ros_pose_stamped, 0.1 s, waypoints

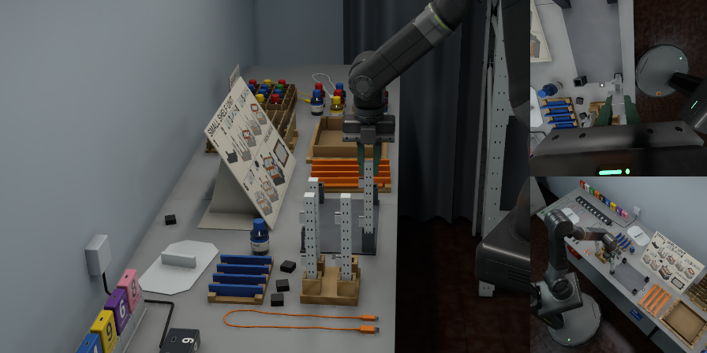R 441 86 213, 0 0 -100, -88 -47 0, 20. Base. Camera -358 1453 936, 57 -71 -42, -80 -60 -5
pose: {position: {x: 0.4412, y: 0.0860, z: 0.2128}, orientation: {x: 0.858, y: -0.514, z: 0.002, w: 0.001}}
gripper: {position: 0.0195}
base: {forward: 0.0000, left: 0.0000, turn_left: 0.000}

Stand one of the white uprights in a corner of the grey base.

pose: {position: {x: 0.4407, y: 0.0858, z: 0.2138}, orientation: {x: 0.856, y: -0.517, z: -0.002, w: 0.001}}
gripper: {position: 0.0404}
